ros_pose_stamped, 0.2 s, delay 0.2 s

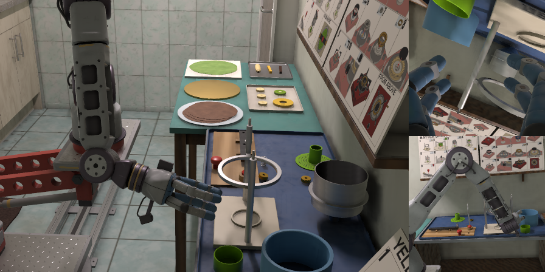R 684 -513 111, 96 -13 -25, 2 91 -41, 80, tips 18 -48 147, 18 47 147, -18 47 147, -18 -47 147. Camera 694 -1388 675, -3 91 -42, 100 4 2
pose: {position: {x: 0.6845, y: -0.5129, z: 0.1114}, orientation: {x: -0.118, y: 0.783, z: -0.174, w: 0.585}}
gripper: {position: 0.0797}
thumb: {thumb_x: 0.0184, thumb_y: -0.0482, thumb_z: 0.1468}
index: {index_x: 0.0184, index_y: 0.0475, index_z: 0.1468}
middle: {middle_x: -0.0184, middle_y: 0.0475, middle_z: 0.1468}
ring: {ring_x: -0.0184, ring_y: -0.0474, ring_z: 0.1468}

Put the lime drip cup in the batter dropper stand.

pose: {position: {x: 0.7058, y: -0.5754, z: 0.0835}, orientation: {x: 0.124, y: 0.873, z: -0.086, w: 0.463}}
gripper: {position: 0.0799}
index: {index_x: 0.0184, index_y: 0.0478, index_z: 0.1468}
middle: {middle_x: -0.0184, middle_y: 0.0478, middle_z: 0.1468}
ring: {ring_x: -0.0184, ring_y: -0.0477, ring_z: 0.1468}
